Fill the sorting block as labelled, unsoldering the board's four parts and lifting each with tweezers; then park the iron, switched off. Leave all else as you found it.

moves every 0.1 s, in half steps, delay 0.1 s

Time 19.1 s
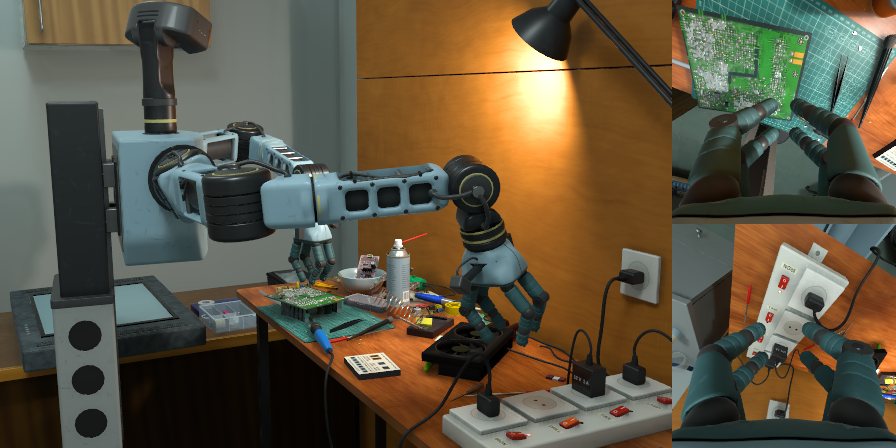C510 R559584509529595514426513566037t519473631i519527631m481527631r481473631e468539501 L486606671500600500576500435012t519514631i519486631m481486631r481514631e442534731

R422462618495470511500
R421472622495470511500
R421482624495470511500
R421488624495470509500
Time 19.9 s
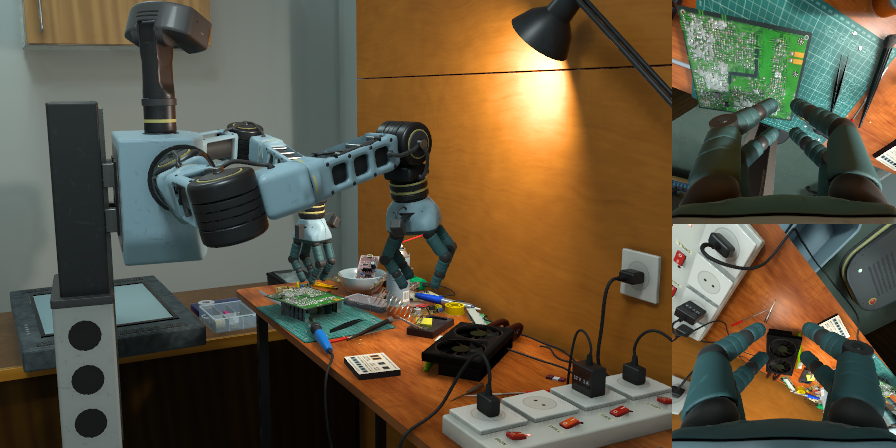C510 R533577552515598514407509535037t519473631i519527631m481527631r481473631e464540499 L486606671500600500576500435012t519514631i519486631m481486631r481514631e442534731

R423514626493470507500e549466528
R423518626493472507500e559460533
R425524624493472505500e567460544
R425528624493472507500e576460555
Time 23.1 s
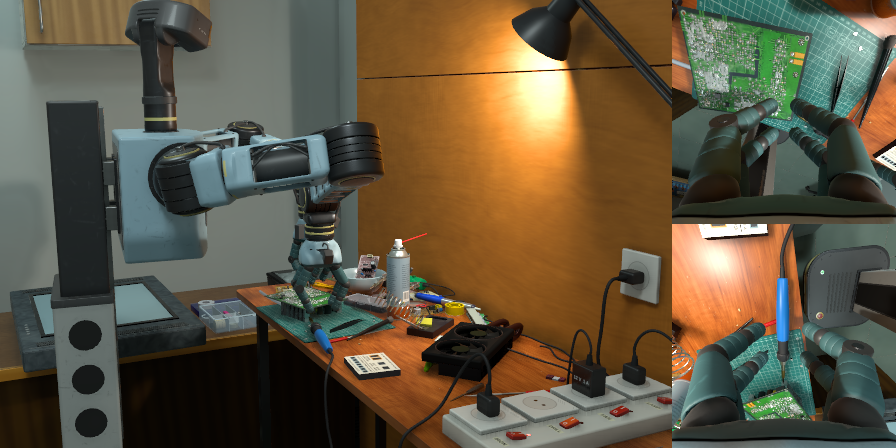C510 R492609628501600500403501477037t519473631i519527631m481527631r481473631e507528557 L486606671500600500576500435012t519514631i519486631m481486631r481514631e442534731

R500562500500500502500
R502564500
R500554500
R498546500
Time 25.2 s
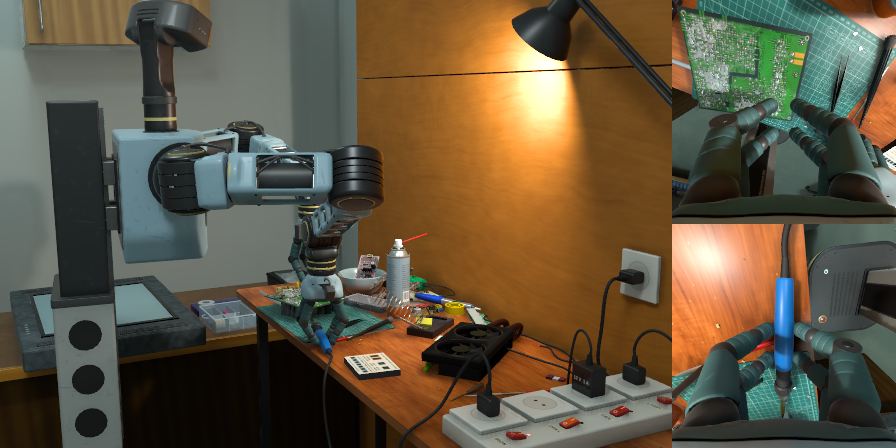C510 R492627628500600500403500477018t519483632i519517632m481517632r481482631e508538561 L486606671500600500576500435012t519514631i519486631m481486631r481514631e442534731

Rt500519492i500475488m500475488r500524489
Rt500527486i500462476m500462477r500537477
Rt500528484i500460472m500460473r500539474
Ri500460473
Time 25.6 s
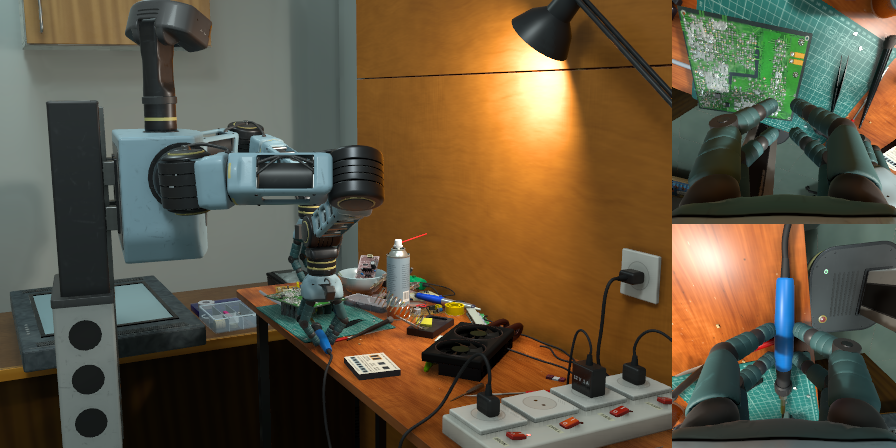C510 R492627628500600500403500477013t519486630i519515631m481515630r481484630e508538561 L486606671500600500576500435012t519514631i519486631m481486631r481514631e442534731

hold
Rt500526485
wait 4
R498492496
R501476494
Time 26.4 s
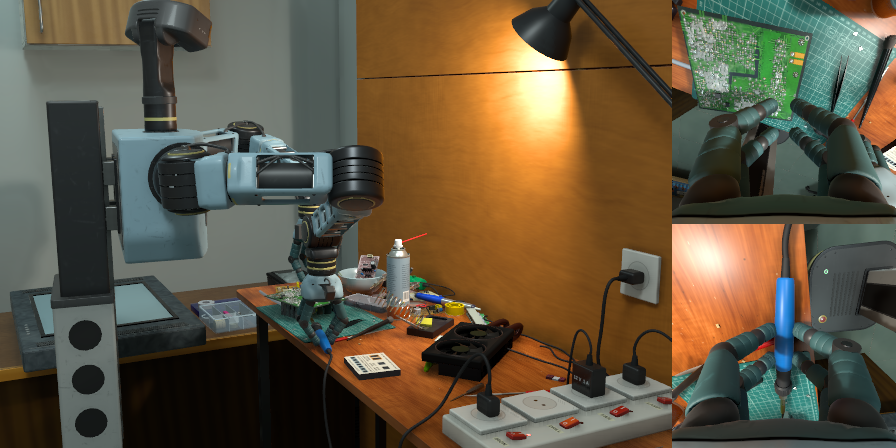C510 R492627628500600500403500477013t519486630i519515631m481515630r481484630e508538561 L486606671500600500576500435012t519514631i519486631m481486631r481514631e442534731

R505456476
R512440447
R517424419500500498500e483450405 L508504487
R524412402500502498500 L526512467
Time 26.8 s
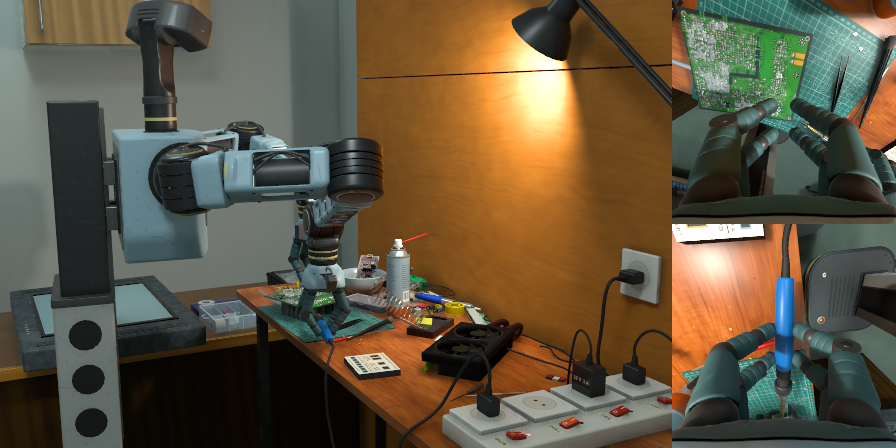C510 R494619623500600500403500477013t519486630i519515631m481515630r481484630e507535556 L486606671500600500576500435012t519514631i519486631m481486631r481514631e442534731

R528402401498504496500 L547526445500502500500
R535398403497508494500 L560540431
R545398409497512490500 L563550429
R553404406495514487500 L556556436
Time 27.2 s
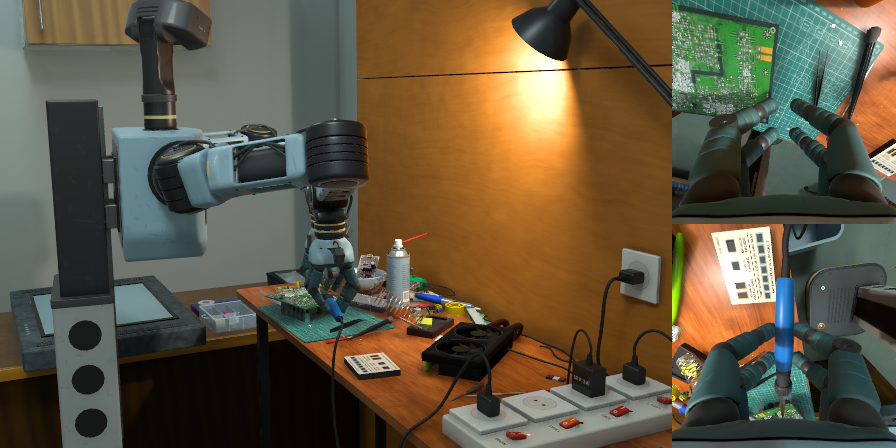C510 R499602606504600501402504480013t519486630i519515631m481515630r481484630e500526534 L495611662499600500576501435012t519514631i519486631m481486631r481514631e451536724

R562414403496514485500 L540556452
R568424397494516483500 L526552469500502496500
R575432396494516483500 L512538483
R579438394492516483500 L505520493
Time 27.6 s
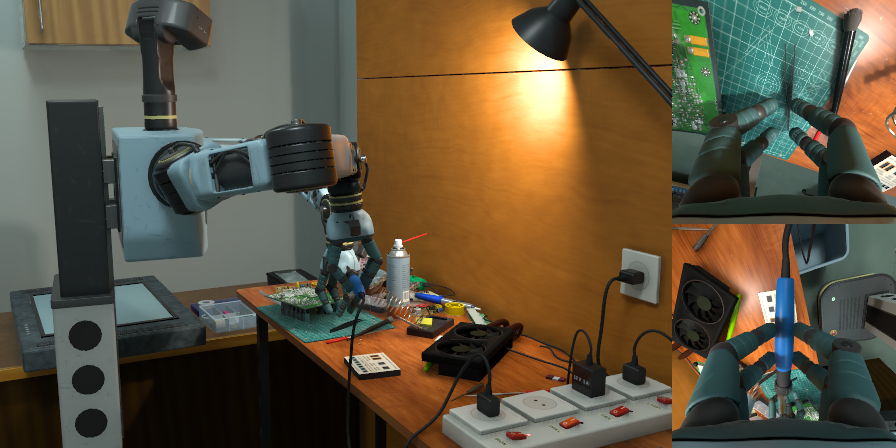C510 R511587588513599499401513489013t519486630i519515631m481515630r481484630e488526516 L502621653499600501575501434012t519514631i519486631m481486631r481514631e460542713

R578444398492516483500 L500508498498500498500
R576452404494516485500
R566462417494514485500
R556472434493512487500t500525486i500460472 L498498502
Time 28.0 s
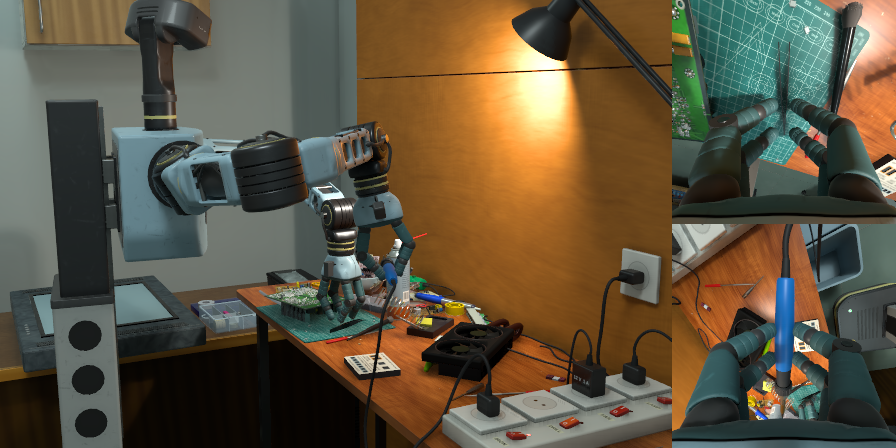C510 R525578570521598495402521497013t519486630i519515631m481515630r481484630e477530507 L502623653500600500575500434012t519514631i519486631m481486631r481514631e460543712

R539482456
R521490476
hold
R498496498498502498500
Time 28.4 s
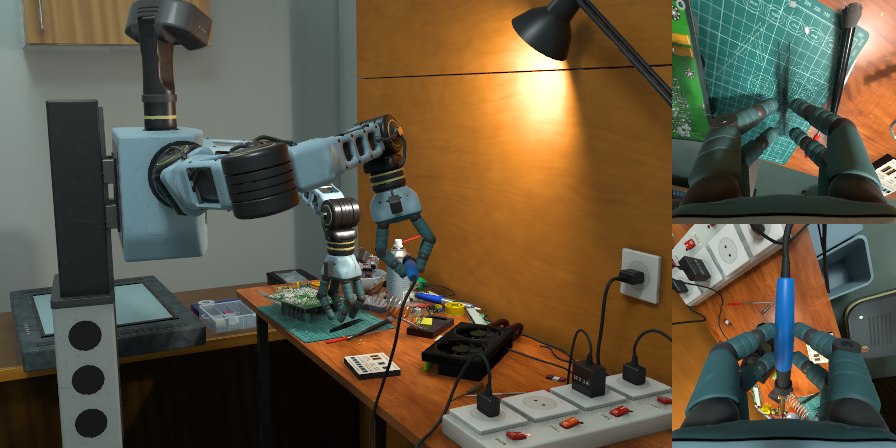C510 R532575562525596492403525501013t519486630i519515631m481515630r481484630e475532505 L502623653500600500575500434012t519514631i519486631m481486631r481514631e460543712

hold
hold
R498498502
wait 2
R498498504
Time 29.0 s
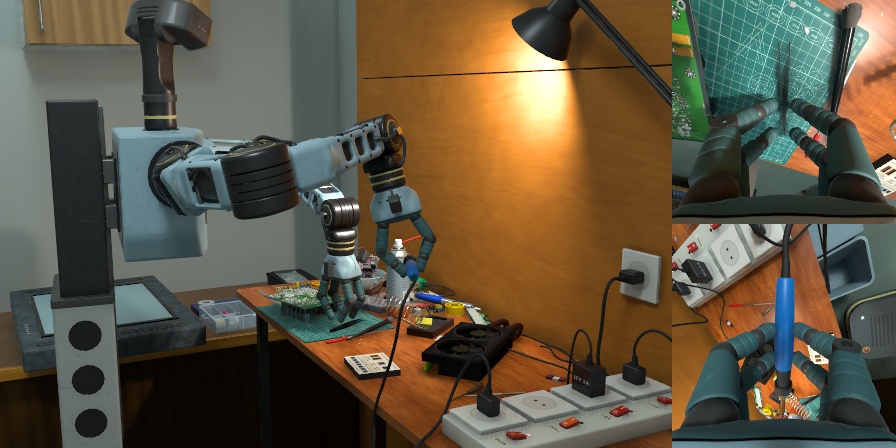C510 R532575562526596491403526501013t519486630i519515631m481515630r481484630e475532505 L502623653500600500575500434012t519514631i519486631m481486631r481514631e460543712

R497498506
hold
hold
hold
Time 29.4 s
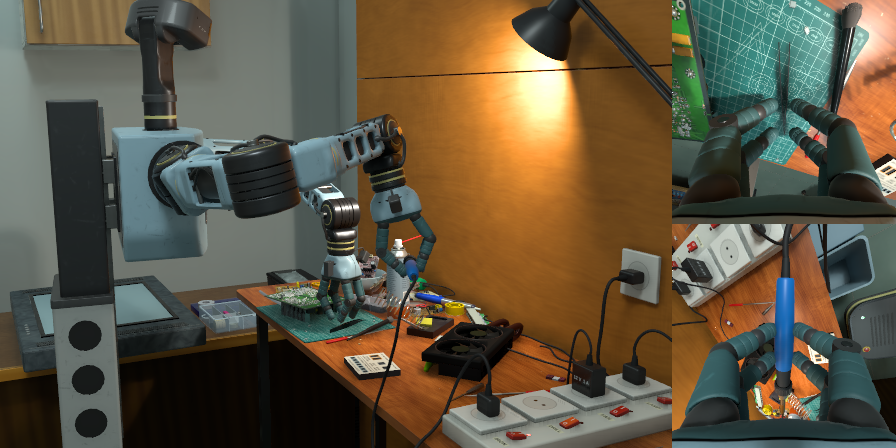C510 R532575563526596491403526501013t519486630i519515631m481515630r481484630e475532505 L502623653500600500575500434012t519514631i519486631m481486631r481514631e460543712

hold
L498504502500498500500
L498508502500496500500
L498510500
L498510500
Rt499525487r500538473 L498510500
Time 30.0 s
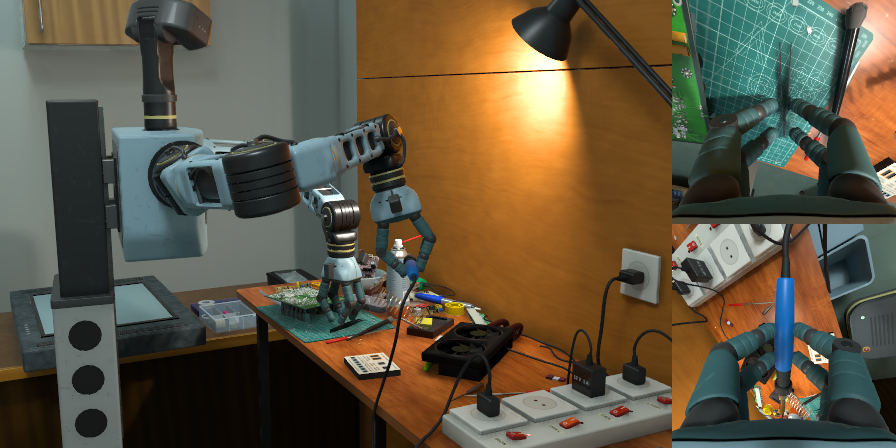C510 R532575563526596491403526501013t519486630i519515631m481515630r481484630e475532505 L502624653500600500576500435012t519514631i519486631m481486631r481514631e460544712

L498512502
L498512502
L498512502
hold
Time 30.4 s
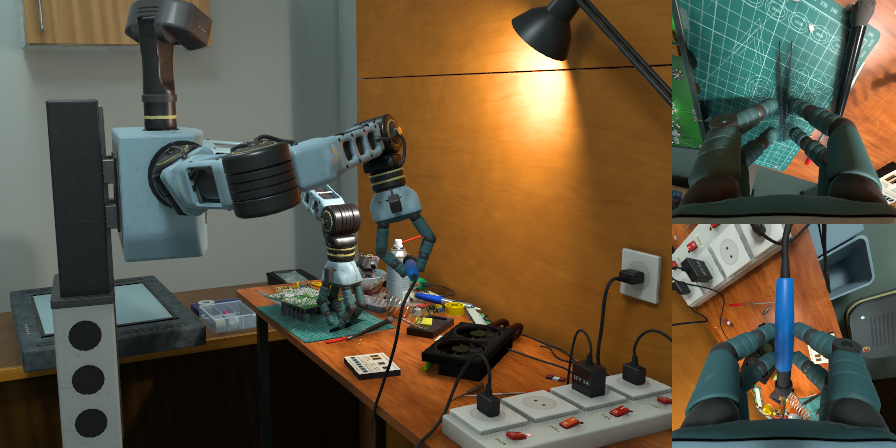C510 R532575563526596491403526501013t518486630i519515631m481515630r481485630e475532505 L502626653500600500576500435012t519514631i519486631m481486631r481514631e460545711

L498504502
L498502502
L498502502
L498502500
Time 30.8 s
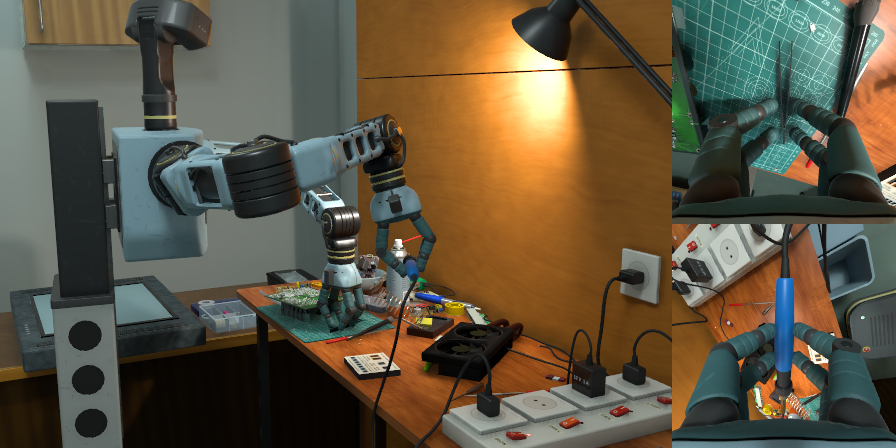C510 R532575563526596491403526501013t518486630i519515631m481515630r481485630e475532505 L502627653500600500576500435012t519514631i519486631m481486631r481514631e460546711

L498504500
hold
L498502502
L498498502
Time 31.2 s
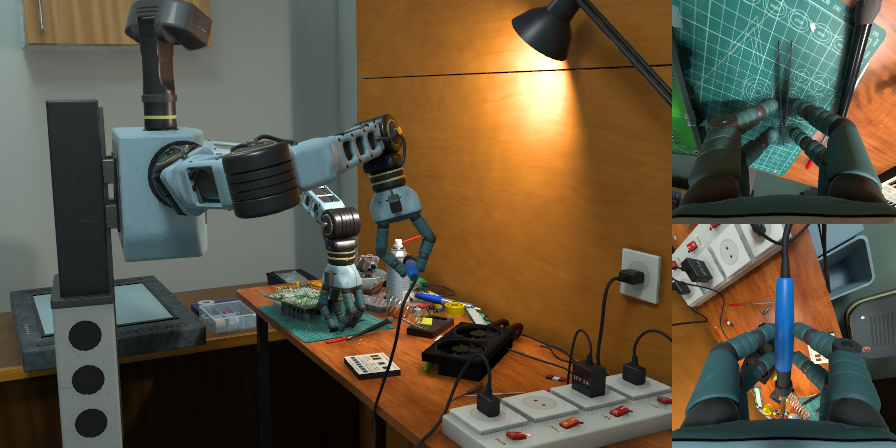C510 R532575563526596491403526501013t518486630i519515631m481515630r481485630e475532505 L502628653500600500576500435011t519514631i519486631m481486631r481514631e461546711

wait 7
Rt500524488i500460471
hold
hold
Lt500497500i500502500
hold
Lt500497500
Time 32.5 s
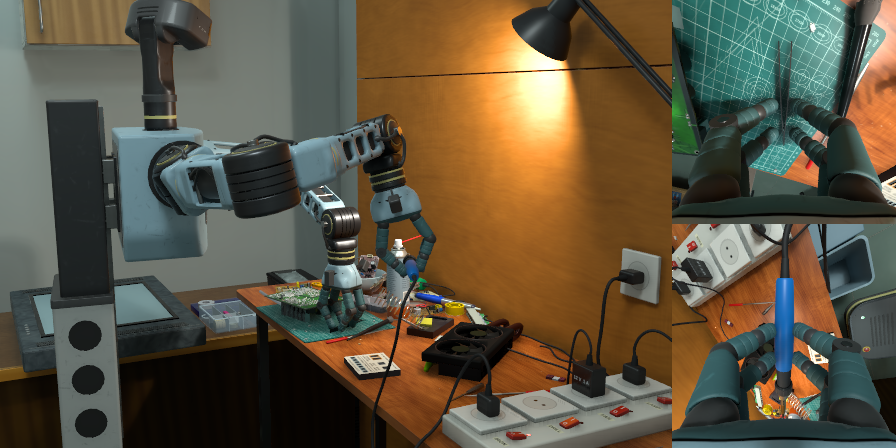C510 R532575563526596491403526501013t518486630i519515631m481515630r481484630e475532505 L502628653500600500576500435011t519514631i519486631m481486631r481514631e461546711

Lt500497500i500502500
Lt500498500
Li500502500
Lt500498499
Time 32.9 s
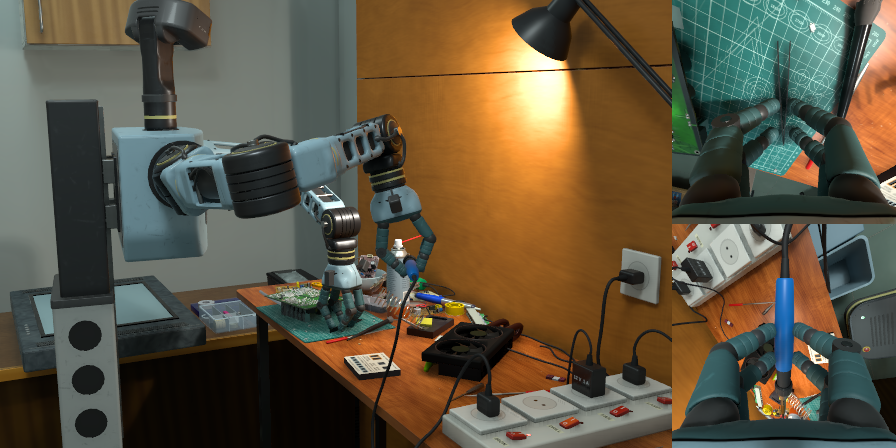C510 R532575563526596491403526501013t518486630i519515631m481515630r481484630e475532505 L502628653500600500576500435006t519510631i519488631m481486631r481514631e461546711

hold
Lt500498499i500502500
Lt500498499
hold
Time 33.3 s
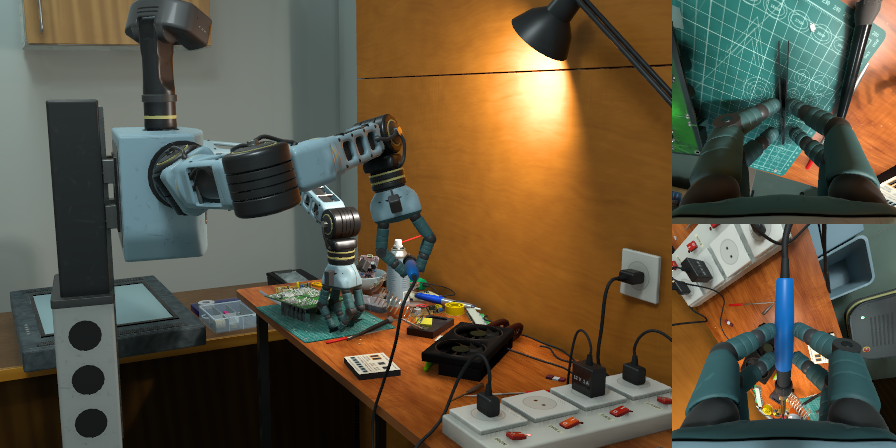C510 R532575563526596491403526501013t518486630i519515631m481515630r481484630e475532505 L502628653500600500576500435004t519509631i519489632m481486631r481514631e461546711

Li500503499
Lt500499500
hold
L498500500
